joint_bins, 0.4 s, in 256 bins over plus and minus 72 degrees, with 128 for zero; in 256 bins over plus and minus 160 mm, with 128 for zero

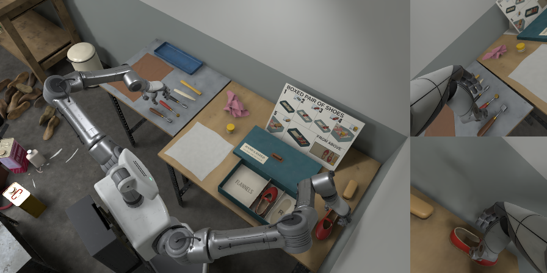R joints 99 60 -124 85 79 -71 126, 729 -479 82, 0 0 -100, 19 -98 0, 55, tips 13 15 133, 25 86 135, 7 87 135, -11 87 132. L joints 35 123 -51 114 -71 32 -171, 470 493 194, 1 0 -100, -100 0 -1, 45, tips 14 -20 134, 25 -81 135, 6 -81 135, -11 -82 131. Torso joints 633. Base. Camera 16 -533 1493, 31 45 -84, 78 -63 -4

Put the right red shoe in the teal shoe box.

119 125 131 125 123 131 132 142 128 128 128 128 128 128 128 128 128 128 128 128 128 128 128 128 128 128 128 112 128 128 128 128 128 128 128 128 128 128 128 128 127 128 128 128
